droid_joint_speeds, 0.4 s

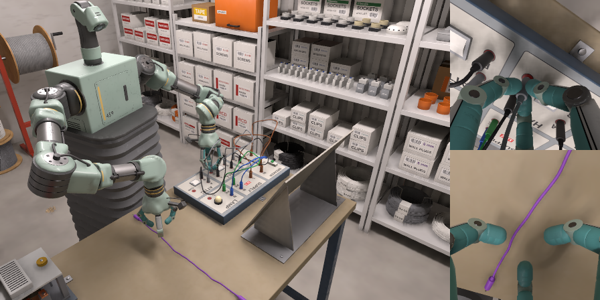R joints 86 43 -111 117 -129 83 -19, 414 -198 50, 0 0 -100, -30 -95 0, 43, tips 0 -30 133, 26 15 132, -26 15 132. L joints 42 47 -56 130 -158 112 167, 391 180 69, 15 -19 -97, -70 68 -24, 7, tips 0 9 145, 10 -6 146, -11 -7 146. Torso joints 448. Base. Camera 1012 -833 841, -41 76 -50, 88 47 -1

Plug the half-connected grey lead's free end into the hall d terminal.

[0.00, 0.00, 0.00, -0.01, 0.00, 0.00, 0.00, 0.69, 0.000, 0.000, 0.000, 0.000, 0.000, 0.000, 0.000, 0.000, 0.000, -0.07, 0.00, 0.00, -0.02, -0.03, -0.06, 0.00, 0.94, 0.000, 0.000, 0.000, 0.000, 0.000, 0.000, 0.000, 0.000, 0.000, 0.000, 0.000, 0.000, 0.000]
